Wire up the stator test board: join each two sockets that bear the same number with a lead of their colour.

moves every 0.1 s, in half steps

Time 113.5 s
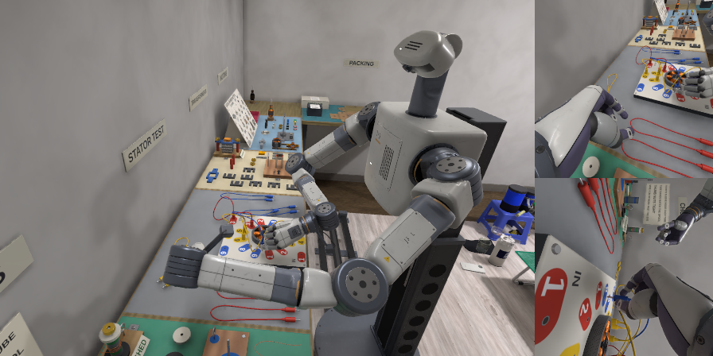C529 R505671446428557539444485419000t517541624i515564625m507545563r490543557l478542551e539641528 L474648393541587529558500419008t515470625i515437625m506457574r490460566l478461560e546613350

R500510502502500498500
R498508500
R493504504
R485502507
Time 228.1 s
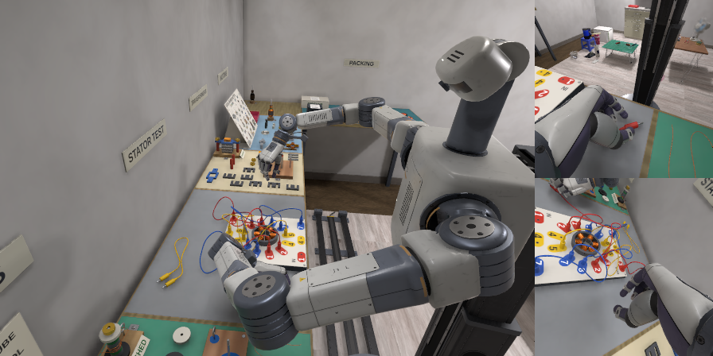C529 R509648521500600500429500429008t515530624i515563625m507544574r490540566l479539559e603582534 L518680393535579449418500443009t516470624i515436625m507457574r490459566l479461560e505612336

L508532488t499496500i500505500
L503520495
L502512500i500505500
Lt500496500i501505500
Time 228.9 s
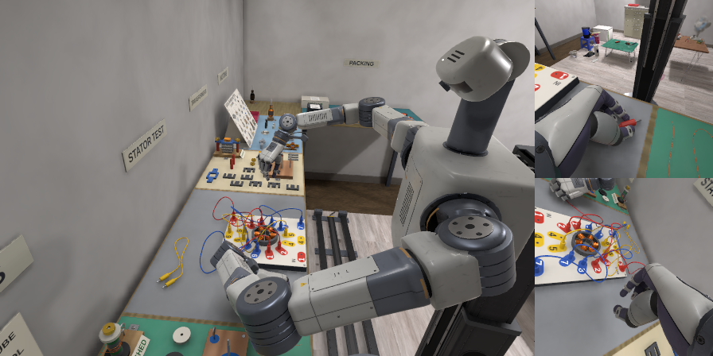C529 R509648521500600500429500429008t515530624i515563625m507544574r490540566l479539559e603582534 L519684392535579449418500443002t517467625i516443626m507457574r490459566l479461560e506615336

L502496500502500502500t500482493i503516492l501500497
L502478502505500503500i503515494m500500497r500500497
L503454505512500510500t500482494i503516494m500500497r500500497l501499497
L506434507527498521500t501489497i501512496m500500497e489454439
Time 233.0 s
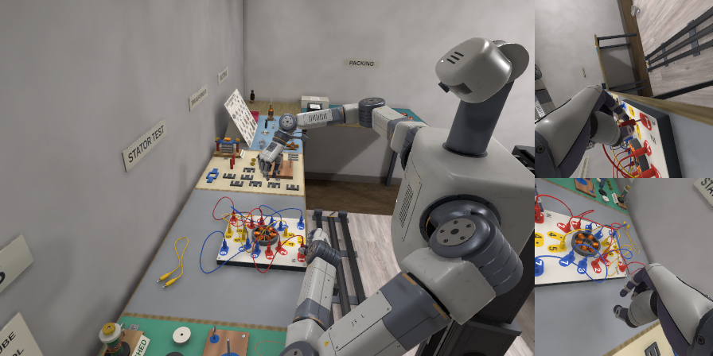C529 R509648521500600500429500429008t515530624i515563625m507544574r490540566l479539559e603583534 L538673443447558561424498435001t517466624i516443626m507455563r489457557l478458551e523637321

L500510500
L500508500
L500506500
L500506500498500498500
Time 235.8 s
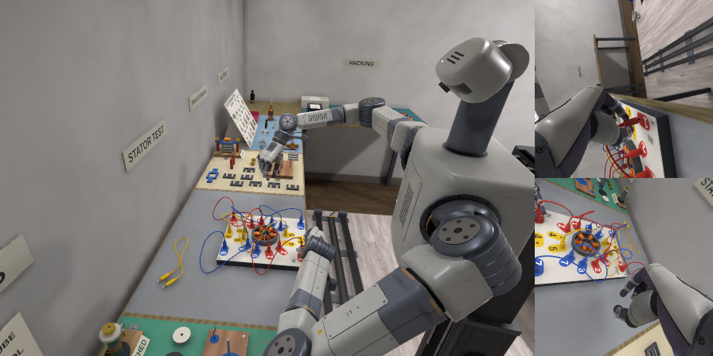C529 R509648521500600500429500429008t515530624i515563625m507544574r490540566l479539559e603583534 L537673444451565558424500435002t515466625i516442626m506457574r490460566l479461560e518633324

Lt505465482i507534480r500500497l501500497
L498504498t505462479i508537477m500500497r500500497
L497512496498498500500t505462480i508538477m500500497r500500497l501500497
L497520495496498499500m500500497r500500497
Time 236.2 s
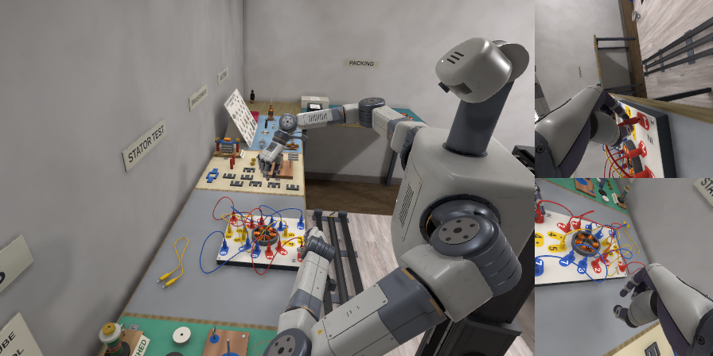C529 R509648521500600500429500429008t515530624i515563625m507544574r490540566l479539559e603583534 L536674444451565558424500435000t515464624i516443626m506456571r490460563l479461557e518633324

L494528493m500500497r500500497l500500498
L492530493496500499500m500500497r500500497l500500498
L493526495
L493520495t507465481m500500497r500499497l500499498
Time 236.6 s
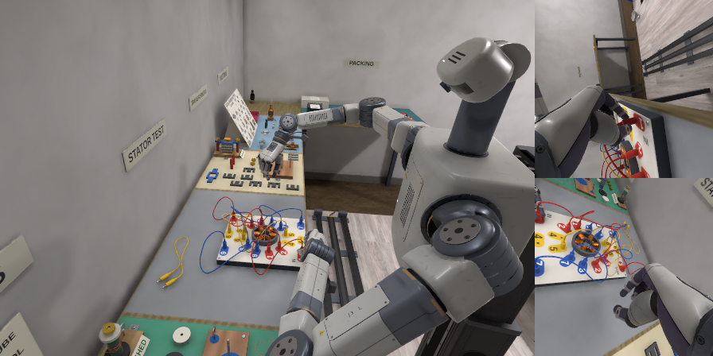C529 R510648521500600500429500429008t515530624i515563625m507544574r490540566l479539559e603583534 L537675444451566558424500436000t514463623i516442626m506456567r490460560l479461554e519633324

L496512499
L498502500498498500500t507465481i509540476m500500497l500499498
L500496502500500500500
L500500500m500499498r499499499l500499499
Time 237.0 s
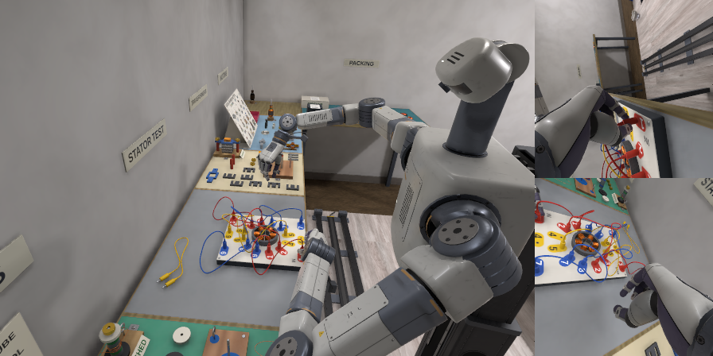C529 R509648521500600500429500429008t515530624i515563625m507544574r490540566l479539559e603583534 L537675444451566557424500435000t515463623i516442626m507456564r491459557l479460552e519634324

L496508499498500500500
Lt502480492i504522491r500499500
L500502498500500500500t500501500i500501500m500501501r501501501l500501500
L502498500t500502500i500498500
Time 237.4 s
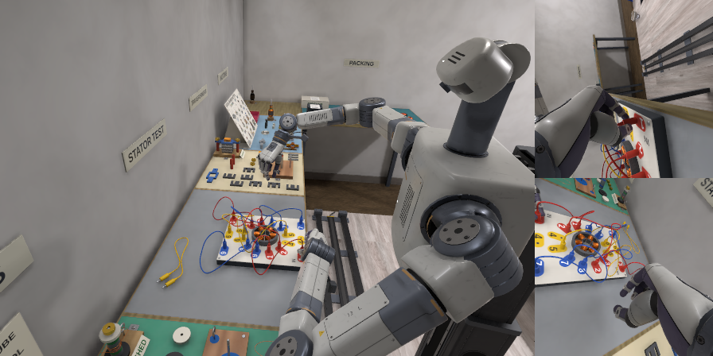C529 R510648521500600500429500429008t515530624i515563625m507544574r490540566l479539559e603583534 L537675444451566558424500435000t514464624i516441626m507455563r490459557l478459552e519634324

Lt500504500i499496500
Lt500505500i499495499m500500502r500500502l500500502
Lt501505500m500500504r499500504
Lt501503500i500498499r499501504l501501505
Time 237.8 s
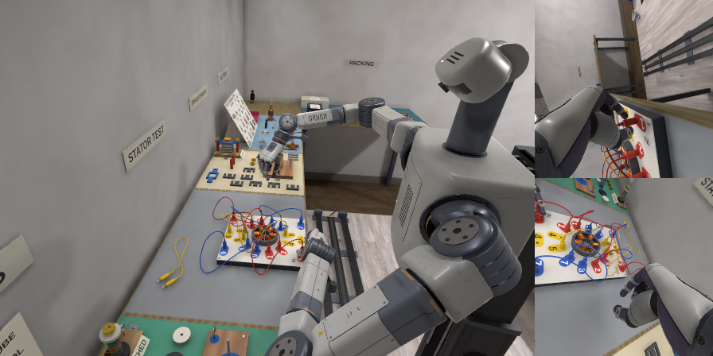C529 R509648521500600500429500429008t515530624i515563625m507544574r490540566l479539559e603583534 L537675444451566558424500435007t514468624i515437626m507456565r491460558l478460553e519634324

Lm500502504r499500506l501501503
Lt500499501i500501500m500502504r500500504l500500502
R489500486498504500500 L505494495m500501504r500499503l500500502
R471502461492514500500 L513482485r500500502
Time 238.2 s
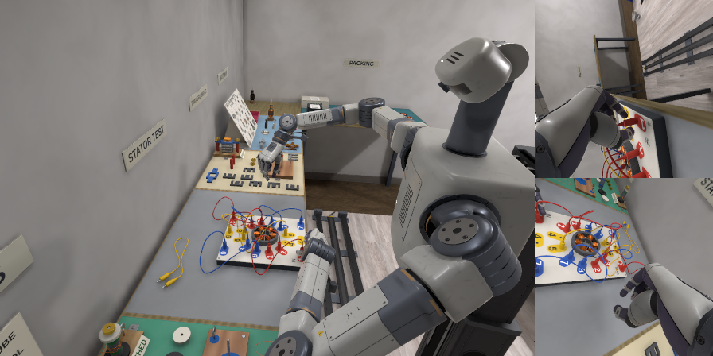C529 R509648520500600500429500430008t515530624i515563625m507544574r490540566l479539559e603583534 L537675444451566558424500435008t515470624i515436625m507458571r490460565l478460557e519634323

R451502431485526499500e467496497 L519462475499496494500l501501503
R433504408482536500500e456492493 L520438471495490485500m499499502l500500502e503496487
R422502394482542500500 L509420474490480471500e486478493
R419504388480544500500 L491408475485474460500e469462500
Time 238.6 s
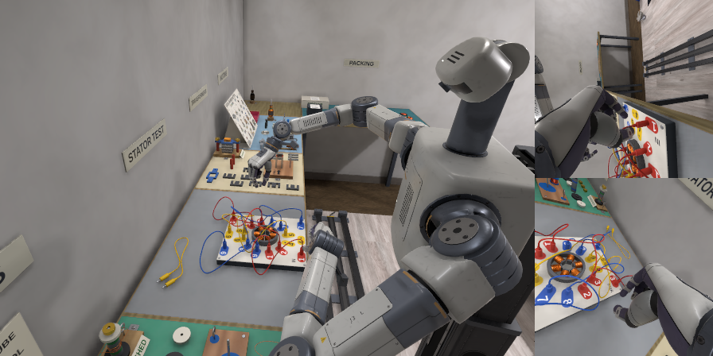C529 R499648506500600490417494444008t515530624i515563625m507544574r490540566l479539559e594582533 L541666439453570554427503432007t515469625i515436625m506458573r490460566l479461559e519632320

R419502386478544501500 L469412468484470452500m500499501e467446487
R418506384478544501500 L458432446481468449500l501500500
R424502393480542500500 L456458429482470453500
R434502401482538500500 L460474427485472458500
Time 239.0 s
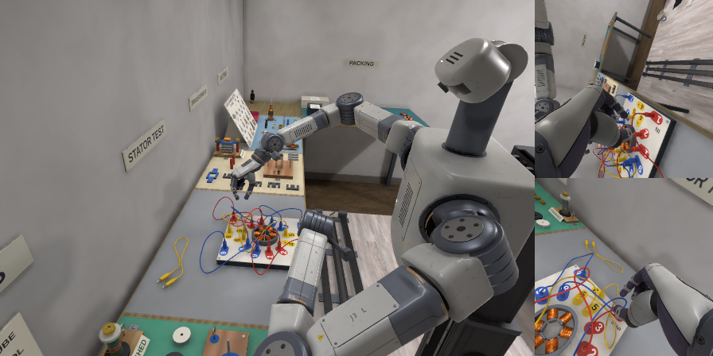C529 R481649481495597476404488475008t515530624i515563625m507544574r490540566l479539559e579577527 L534651428472589535448516416008t515469625i515436625m506457574r490460566l479461559e514622314

R441502414482534500500e426472458 L465484432488474462500
R443504416484532499500e437510464 L467490431486476462500
R439504415482536500500e442550467 L468492427485476460500
R434504410482538500500e439564462 L467492421485474458500
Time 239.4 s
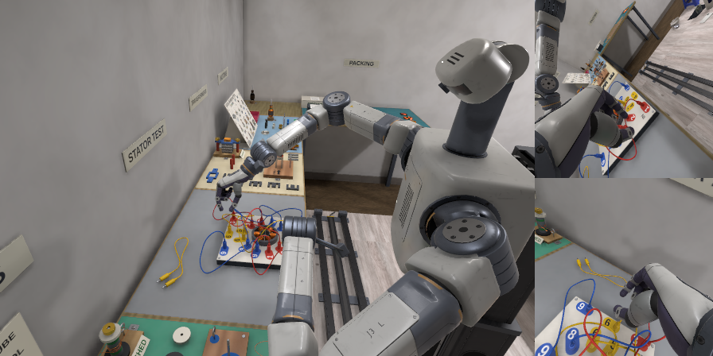C529 R469650464489594467401487498008t515530624i515563625m507544574r490540566l479539559e565578520 L529649414492597523468519407008t515469625i515436625m506457574r490460566l479461559e517615300

R426504401480542500500 L467490411484470454500
R421506388480544500500 L467492401481468451500
R418506382478546501500e418564413 L467490392481468449500
R423516387478546501500e424560404 L473494391481468451500
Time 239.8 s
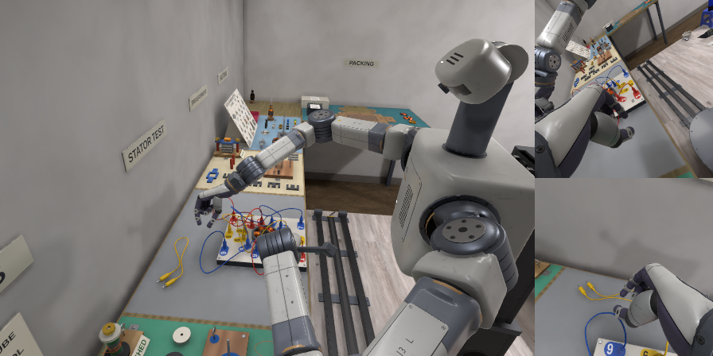C529 R456650445480589459403489523008t515530624i515563625m507544574r490540566l479539559e551591507 L524647398515598514490516402008t515469625i515436625m506457574r490460566l479461559e525608285

R426540393478546501500e432568392 L478494388481468449500
R435568405480546500500e442584381 L485500393484472452500
R449594425480544500500e462588387 L493510408489478466500
R464606446482540500500e481586400 L500518431492486479500
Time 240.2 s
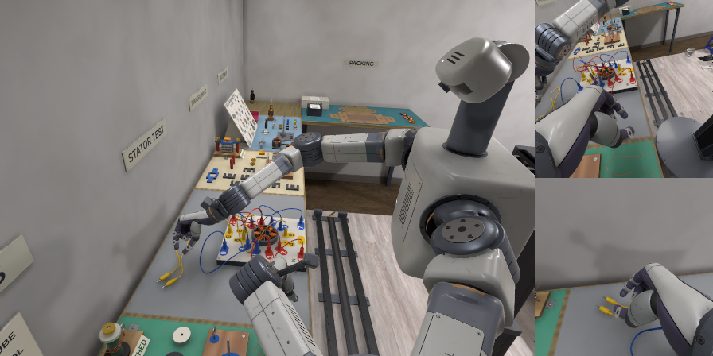C529 R441661423466582454417496555008t515530624i515563625m507544574r490540566l479539559e539605485 L521646374546588510515503401008t515469625i515437625m506457574r490460566l479461559e537600273

R477600468486528501500e491572418 L504514462
R484576481492518500500e497550437
R492542493
L500500502
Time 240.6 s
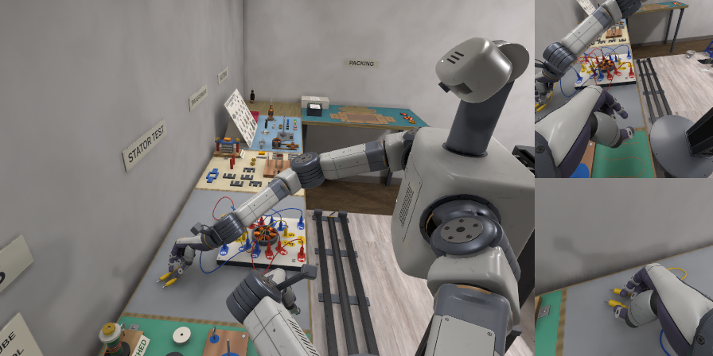C529 R437676418460579454425500566008t515530624i515563625m507544574r490540566l479539559e538616472 L521648369549587509518500402008t515469625i515437625m506457574r490460566l479461559e540599270

hold
hold
hold
R490516492
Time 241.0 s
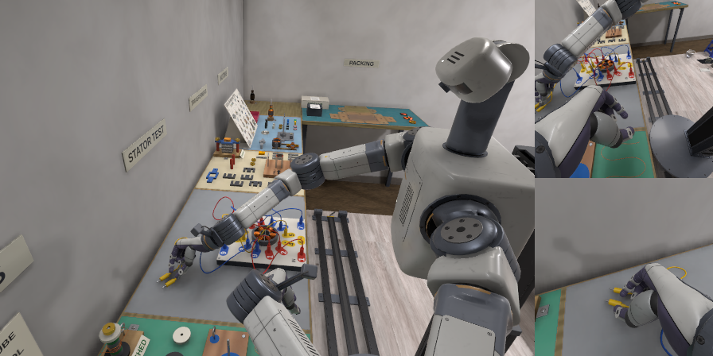C529 R437677418459579454425500567008t515530624i515563625m507544574r490540566l479539559e538616473 L522648369549587509518500402008t515469625i515437625m506457574r490460566l479461559e540599270

R483532485500498500500
R484540483
R490532492t500504500i500496500
R496520499
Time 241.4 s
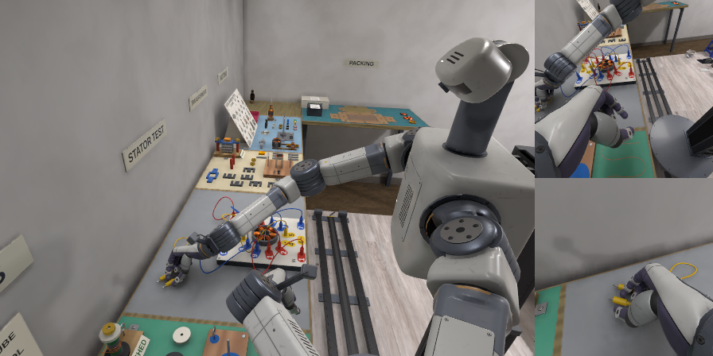C529 R434683416460579454425500566007t515531624i515562625m507544574r490540566l479539559e538619466 L521648369549587509518500402008t515469625i515437625m506457574r490460566l479461559e540599270

R496512503
Rt500503500i501496500
Rt499503500i500496500
Rt499501500i500498500
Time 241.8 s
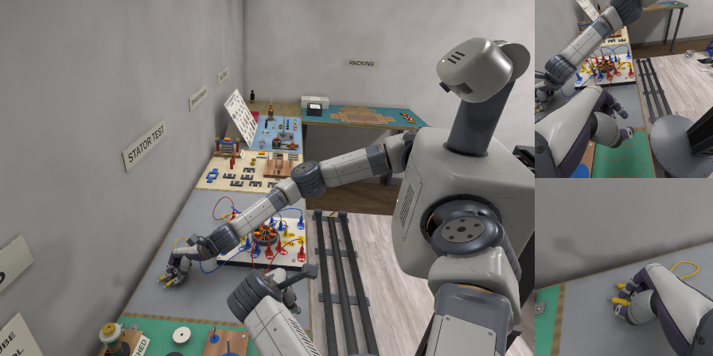C529 R434684416460579454425500566003t516533625i516558626m507544574r490540566l479539559e538619464 L522648369549587509518500402008t515469625i515437625m506457574r490460566l479461559e540599270

R498506500t499505498i500495498m500500499r500500499
Rt500512496i502490496m500500497r500500497l500500498
Rt501517494i503485494l501500497
R502494500m500500497r500500497
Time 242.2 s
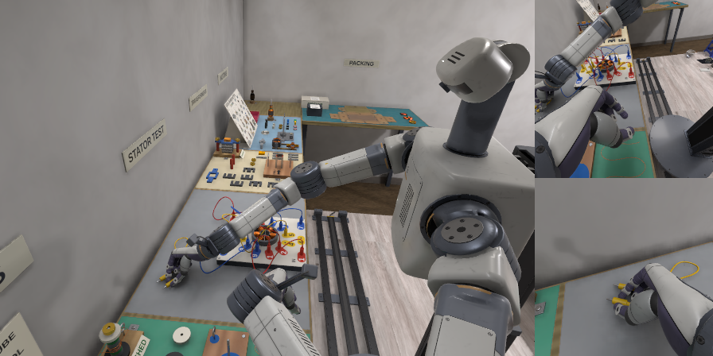C529 R434684416460579454425500566001t517534624i517556625m507544572r490540563l479539557e538619464 L522648369549587509518500402008t515469625i515437625m506457574r490460566l479461559e540599270

R506476499504498501500t500516495m500500497r500500497l501501497
R508450500511492502500t500513496i501488496m500500497r500500497e493468534
R511426502521486504500t500508498i500493498m500500497r500500497l500500498e488448541
R495400505531478504500t501506498i500495498m500500497r500500497l500500498e480428533
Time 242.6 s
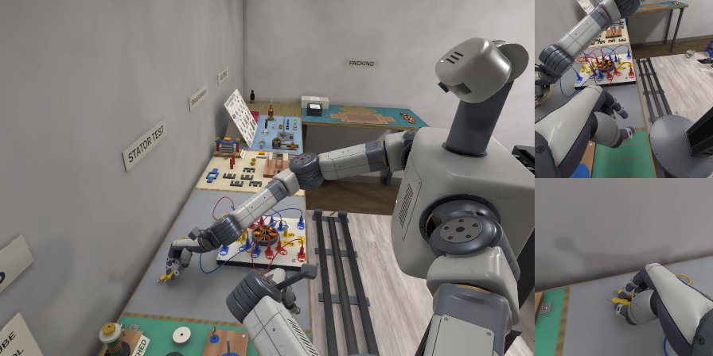C529 R436673417461582459421493561001t515535624i516557625m507544568r490540560l479540555e537614470 L522648369549587509518500402008t515469625i515437625m506457574r490460566l479461559e540599270

R469378507542470505500m500500497l500500498e474410512
R461370517548464506500t501507498i501494498m500500497r500501498l500501498e476400511
R481380528552462505500t501506498i501494498m500500497e485404526
R515410544552464505500m500501498l500501499e503420554
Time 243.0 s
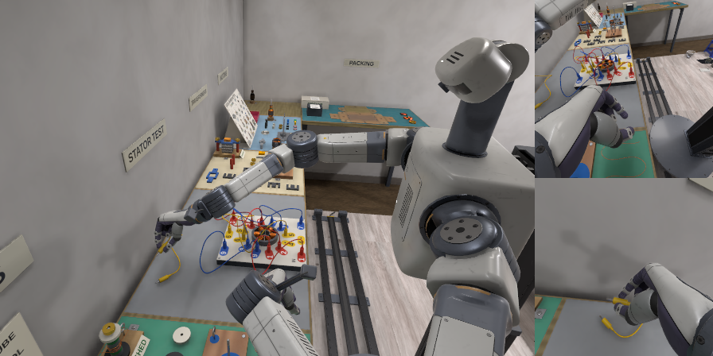C529 R431650421465591479410474535001t516534624i516557625m507544564r491541558l479540552e533597473 L521648369549587509518500402008t515469625i515437625m506457574r490460566l479461559e540599270

R546444556552464505500r499501499l500501499e520434575
R570478561550464506500t501508498i501492498e528448582
R580488561550462506500t501510497i501491497m500500499r499501499e536450584
R592496558550462506500t502512497i502489496r500501499e544452583
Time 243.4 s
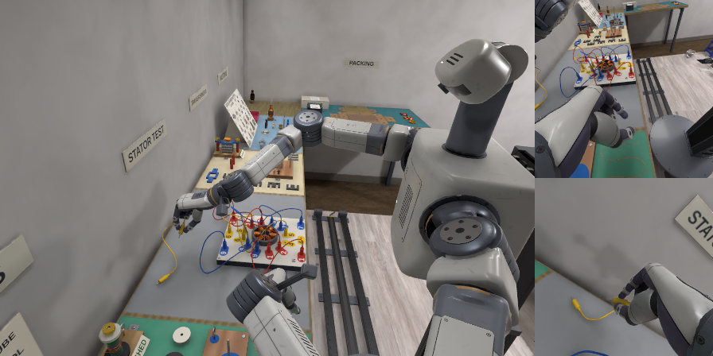C529 R444645434463593503407463501001t516535624i516557625m507545563r490542557l478541552e538585489 L521648369549587509518500402008t515469625i515437625m506457574r490460566l479461559e540599270

R604494558550464506500t502513496i502488495
R620496556552464505500t502515495i502486494r500501499
R632494556552464505500t502516494e566454580
R642496554552462505500i503486494e571456575
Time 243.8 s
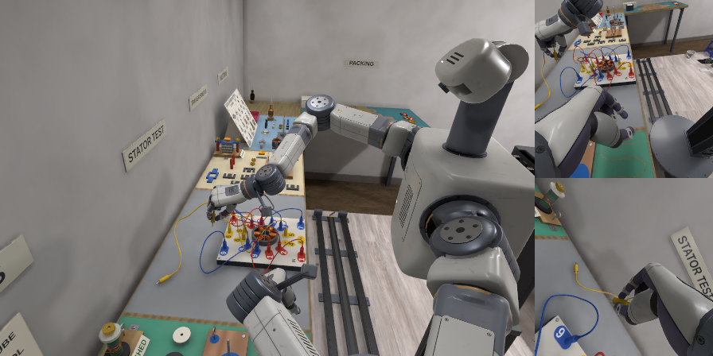C529 R464643444457587522412464470000t516535624i516556625m507545563r490543556l478541551e549576505 L522648369549587509518500402008t515469625i515437625m506457574r490460566l479461559e540599270

R656498553552462505500e581460575
R666508551552464505500e593494581
R676524551552464505500e617552590
R662554543550464504500e619594581 Le500500500
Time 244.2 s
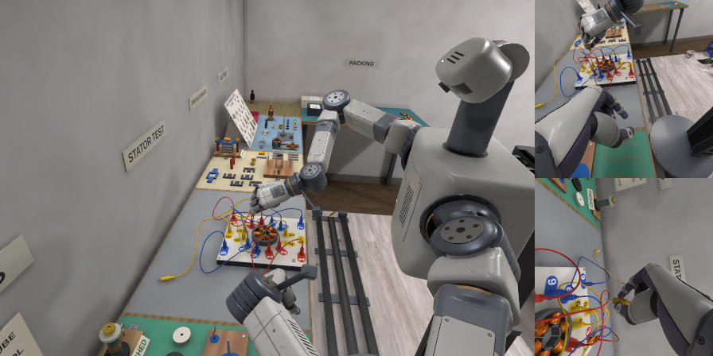C529 R500645456444572540427479435000t516536624i518556625m507545563r490543556l478541551e567576521 L521648369549587509518500402008t515469625i515437625m506457574r490460566l479461559e540598270

R629594530550464504500e599616553
R599612516544468505500e570610524
R582608501536474505500t502513496i501487495l500501499e553598509
R569582496523484503500t502507498i500492497e544576503
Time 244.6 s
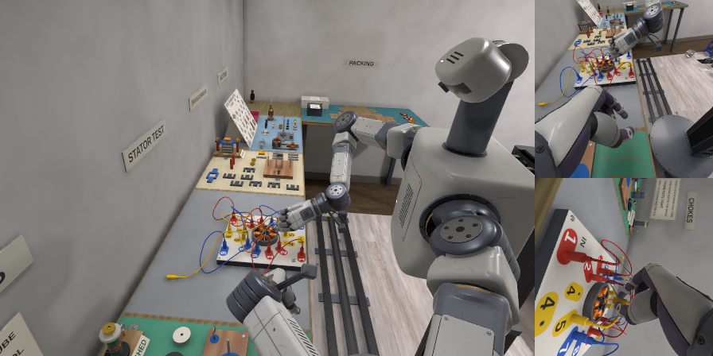C529 R519664459433558546442498419000t516535624i517556625m507545563r490543556l478542551e583596528 L521648369549587509518500402008t515469625i515437625m506457574r490460566l479461559e540599270

R554560495t501506498i499494498e539560502
R537538500l500499500e531538502
R516518501t501507498r500500501e516518501
Rt499508498i501492498
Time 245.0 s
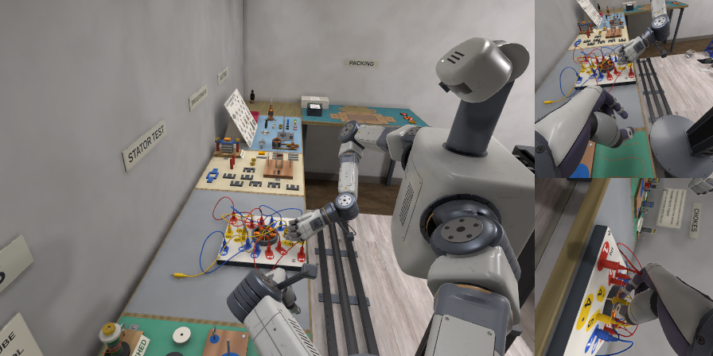C529 R525671459432557547443500418001t517535624i516557625m507545563r490543556l478541551e589605528 L522648369549587509518500402008t515469625i515437625m506457574r490460566l479461559e540599270

hold
Rt499507498i501493498
Rm500500501l501500501
hold
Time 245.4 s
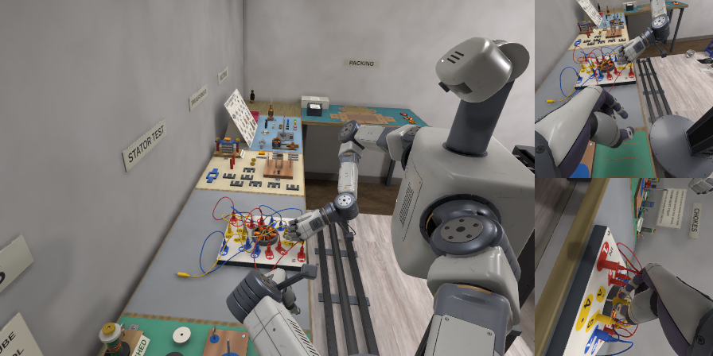C529 R525671458432557547443500418001t515535624i516557625m507545563r490543557l478541551e589605528 L522648369549587509518500402008t515469625i515437625m506457574r490460566l479461559e540598270

hold
hold
hold
hold
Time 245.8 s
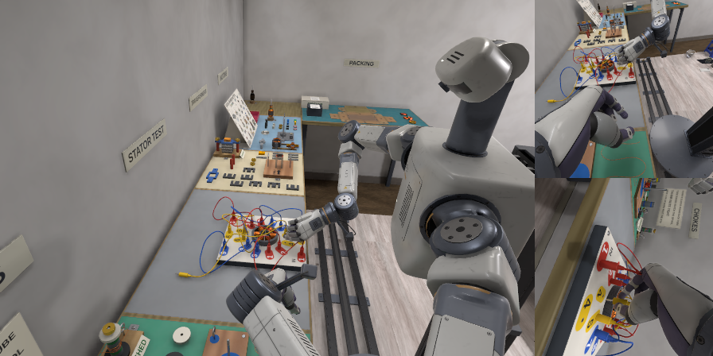C529 R525671458432557547443500418001t515535624i516557625m507545564r490543557l478541552e589605528 L522648369549587509518500402008t515469625i515437625m506457574r490460566l479461559e540598270

hold
hold
hold
hold
R500506498496498501500
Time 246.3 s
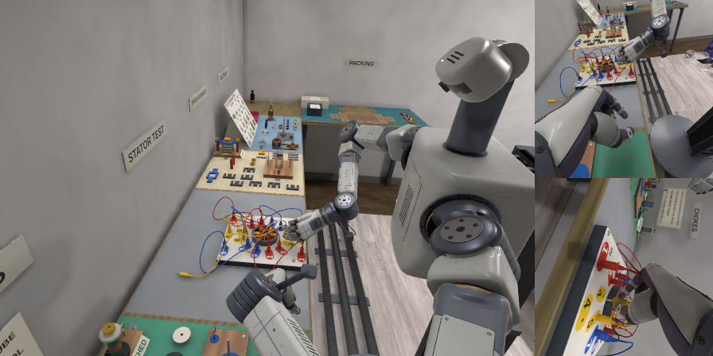C529 R525671458432557547443499418001t515535624i516557625m507545564r490543557l478541552e589605528 L522648369549587509518500402008t515469625i515437625m506457574r490460566l479461559e540598270

R498510498492498502500
R498514500492500502500
R500512500
R500510500
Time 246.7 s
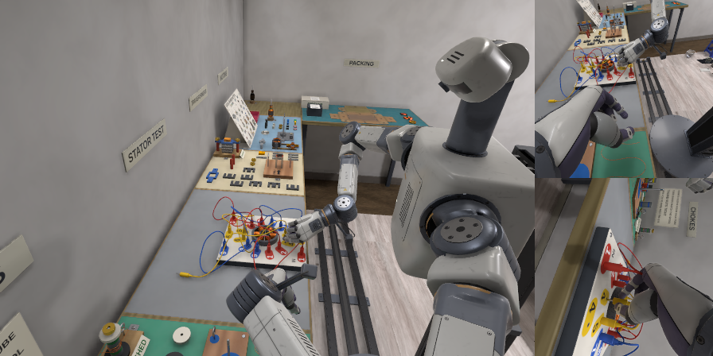C529 R524673458432558544443496418001t515535624i516557625m507545564r490543557l478541552e590606528 L522648369549587509518500402008t515469625i515437625m506457574r490460566l479461559e540598270

R500506500
R500506502
R500506502t501509498i502491497
R500508502t501511497i502489496m500500499r500500499
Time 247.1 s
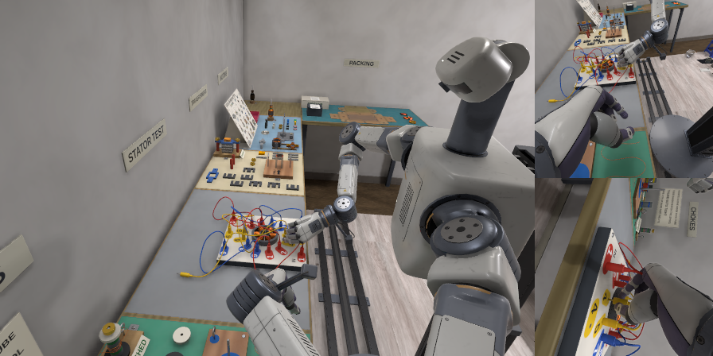C529 R524674458432558544443496418001t515535624i516557625m507545564r490543557l478541552e590606528 L522648369549587509518500402008t515469625i515437625m506457574r490460566l479461559e540598270

R500508502t501512496i502487495l500501499
R500510502t501514495i502485494
R500510502t502516495i503484494
R500510502t502516494i503483493
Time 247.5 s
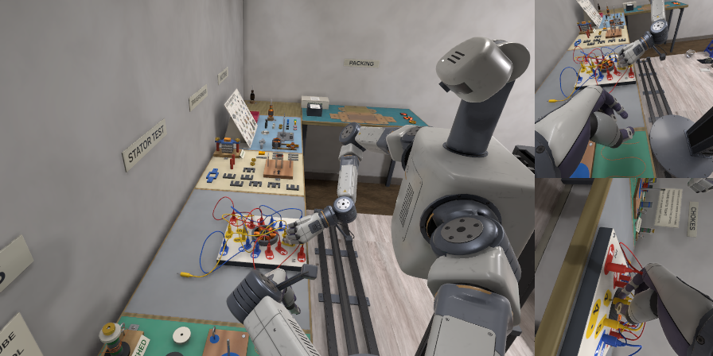C529 R524674458432558544443495418000t514536624i516557625m507545563r490543556l478542551e590607528 L522648369549587509518500402008t515469625i515437625m506457574r490460566l479461559e540598270

R501510504t502514495i502485494
Rt501510497i501490496m500500502r500499502l501499502
R500508502502500500500t501502499i500498499m499499507r500499504l501497504
Rt501496500i500504500r500499506l500499505
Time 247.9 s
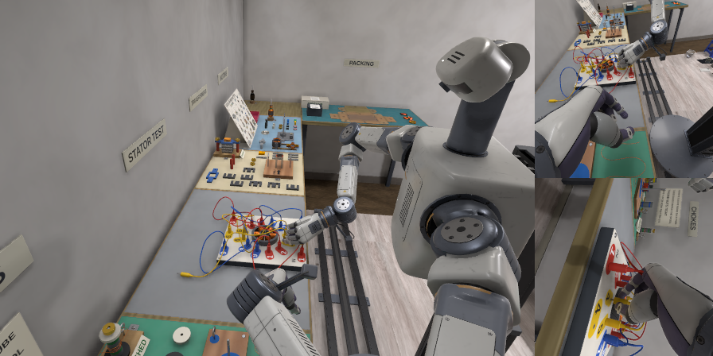C529 R524675458432559544443495418000t514536624i516558625m506544567r490542559l479540553e590607528 L522648369549587509518500402008t515469625i515437625m506457574r490460566l479461559e540598270

Ri500504500m500499509r500499504l501498507
Rt501496501i500504500l500499505
R500502502502500500500i499503500r500500502l501499503
R496492503500500490500t500499500i500501500r500500502l500500501
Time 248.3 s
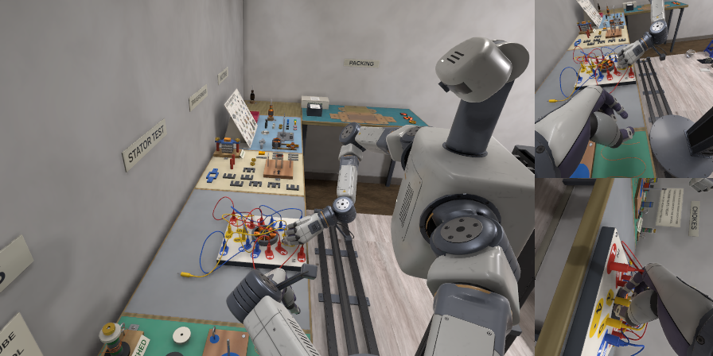C529 R524675459433560544443496418006t515531625i515562625m507543574r490541563l479539559e590607528 L522648369549587509518500402008t515469625i515437625m506457574r490460566l479461559e540598270

R495484505501500484500i500499500
R493484504499500486500t500501500i500499500r500500502
hold
hold
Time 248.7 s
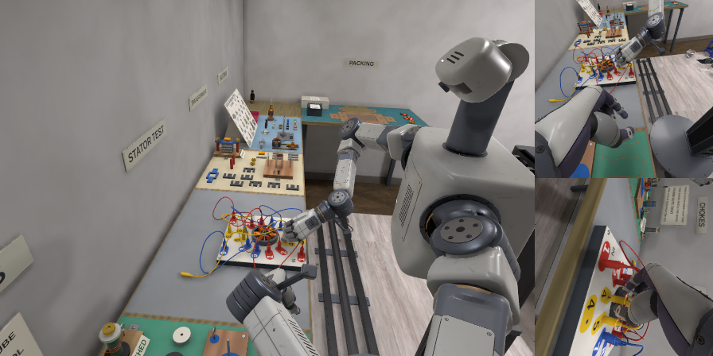C529 R524673459438565543443500418005t515532624i516562625m507543574r490541565l478539559e590603529 L521648369549587509518500402008t515469625i515437625m506457574r490460566l479461559e540598270

Rr500499501
hold
Rt500505500i501496500
hold
R502502502t500505500i500495500
R505510503502500498500t500507498i500493498
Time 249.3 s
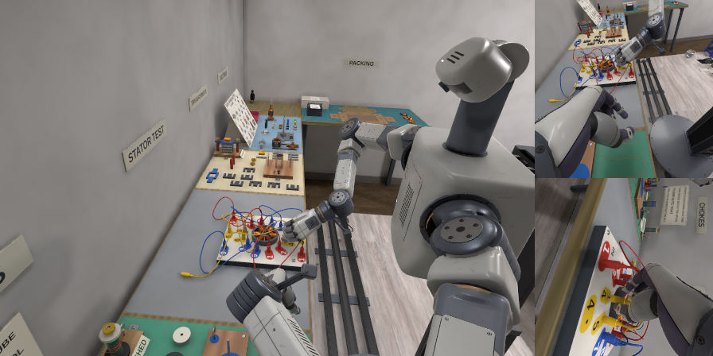C529 R524673459438565543443500418002t515535625i516560626m507543574r490540566l479539559e590603529 L522648369549587509518500402008t515469625i515437625m506457574r490460566l479461559e540598270

R505520505501500496500t502521491i503479491m500500498r500501498l500500498
R505528505t505534482i507467481m500500497r500500497l501500497
R503528505499502496500t507537480i508463478m500500497
R504526507i508462478m500500497r500500497l501501497
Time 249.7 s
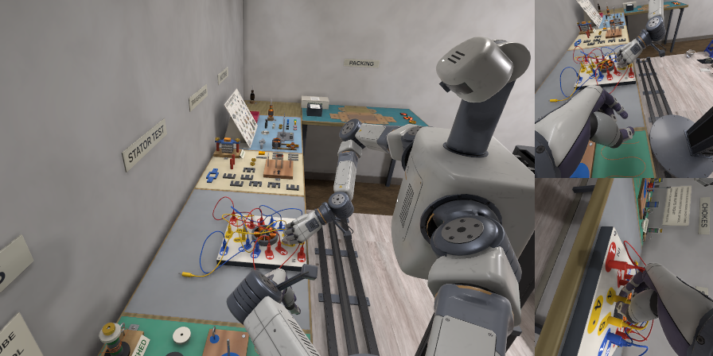C529 R524676459438566543443500418000t514538623i516559625m507543571r490540563l479539557e590604528 L522648369549587509518500402008t515469625i515437625m506457574r490460566l479461559e540598270

R503514505m500500497r500500497
R501506504502500500500t507535480i508463478m500500497l500501498 L498500502500500498500
R498498500m500500497r500500497l500500498e494496501
R498492498502500502500e492494502
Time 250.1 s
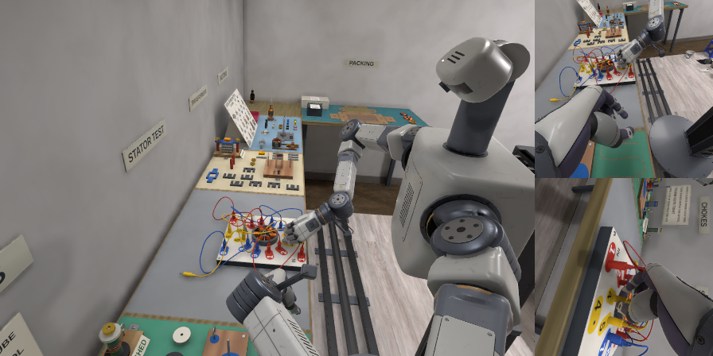C529 R524676459438566543443500418000t514539623i516559625m507544568r490540560l479540554e590604528 L522648369549587509518500402008t515469625i515437625m506457574r490460566l479461559e540599270

R498494498m500500497r500501497l500501498 L500500500
R500504502t504533483i507465481m500500497l500501498
R502504502500500500500t502518493i503481493m500500499r500500499l500500499
R502498500500500500500t500501500i499500500m500500502r500499501l500499501
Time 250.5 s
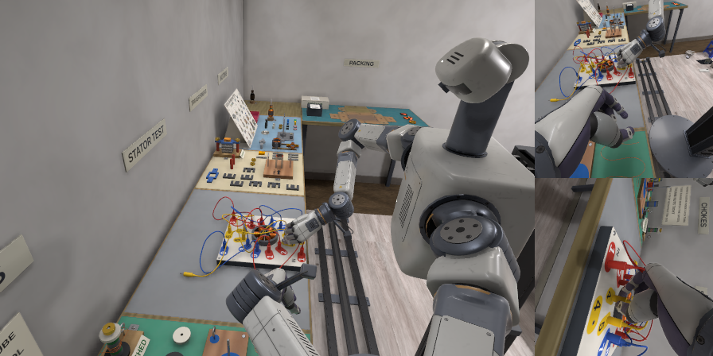C529 R524676459438565543443500418000t514539623i516560625m507544565r491541557l479541552e589604528 L522648369549587509518500402008t515469625i515437625m506457574r490460566l479461559e540599270

R500494498t501498500i500502500m500500502
Rt500496500i500503500
R500496498500500502500i500503499
hold
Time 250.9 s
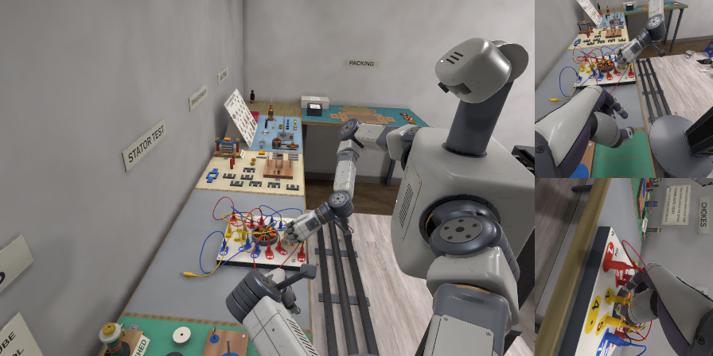C529 R524675459438565543443500418004t515534624i516563625m507544567r491540559l478540553e589603528 L522648369549587509518500402008t515469625i515437625m506457574r490460566l479461559e540599270

Rt500497500i500499500m500500501r500500501l500500501
R502498498t500497500i500499500m500500502r500500502l500500503
R511488492r499501504
R519472484498502500500m499500502r499501504l500500503
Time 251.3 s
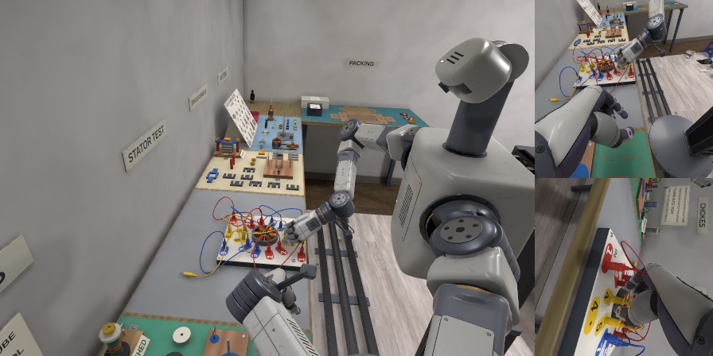C529 R524674459438565543443500418006t515532624i516563625m507544568r491540560l478540555e589604528 L522648369549587509518500402008t515469625i515437625m506457574r490460566l479461559e540599270

R505448485491510504500m499500502r500500504l500500503
R477426487479522507500r500499503e488486501
R443408492467534509500m500500502r500500502e472482496
R419402493459542511500m500500502r500500502l501500501e454484487
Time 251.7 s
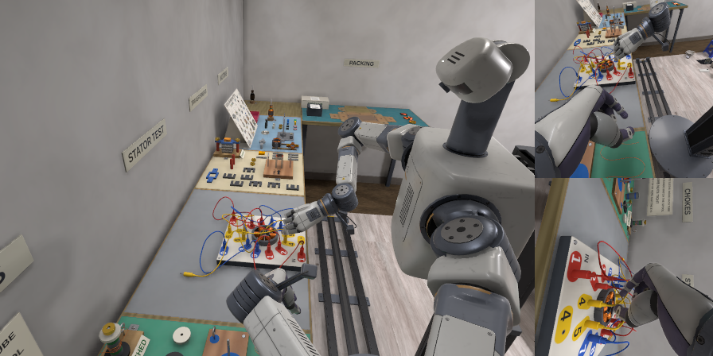C529 R523663456440568543435491424007t515531624i516563625m506543570r490540565l478540558e587601528 L522648369549587509518500402008t515469625i515437625m506457574r490460566l479461559e540599270

R396412489456546513500t500499501m500500502e436494477
R375426481456548513500m500500502e412504459
R353450474456546513500m500500502l500499501e400518443
R337470471456546513500m500500502e394528426
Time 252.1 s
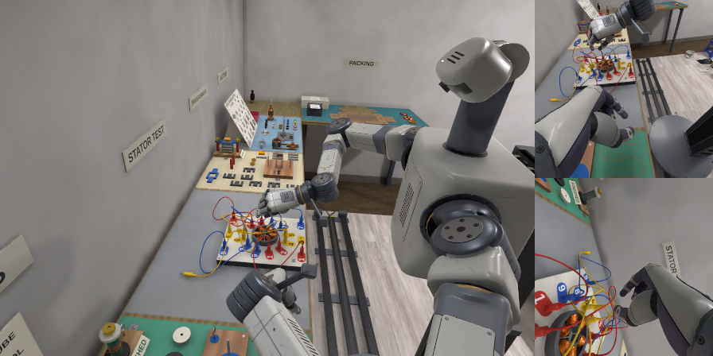C529 R502647453447575539418466454008t514530625i516563625m506543572r490540566l479540559e572601522 L522648369549587509518500402008t515469625i515437625m506457574r490460566l479461559e540599270

R334488470456546515500e401538417
R338494469456548515500e407542407
R352500466456546515500e418544401
R364500465456546513500e427540397
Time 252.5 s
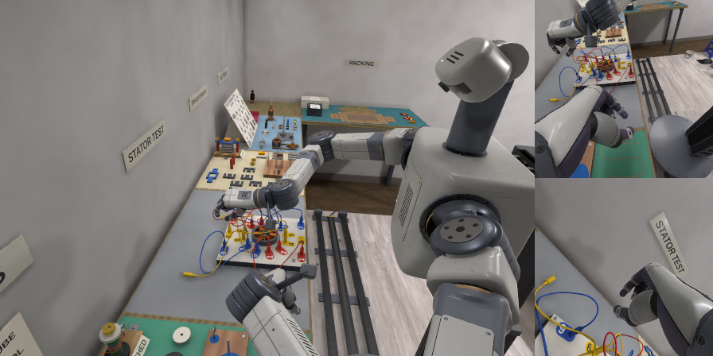C529 R467644446452582530414449499008t514530625i516563625m506543574r490540566l478539560e554609504 L522648369549587509518500402008t515469625i515437625m506457574r490460566l479461559e540599270

R380502466456546513500e437538395
R394502465456546515500e442530392
R409502464456546515500
R421500464458546515500
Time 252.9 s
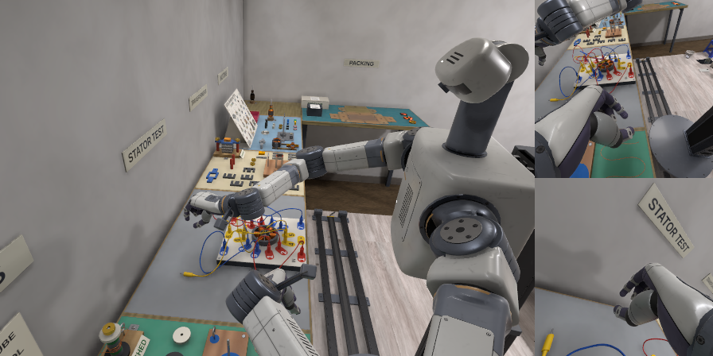C529 R446645439452586519425448541008t514530625i516563625m506543574r490540566l478539560e542615484 L522648369549587509518500402008t515469625i515437625m506457574r490460566l479461559e540599270

R435506463456546515500
R451514461456548515500e471506392
R470530463458546513500e476492407
R486544464458546513500e479482421
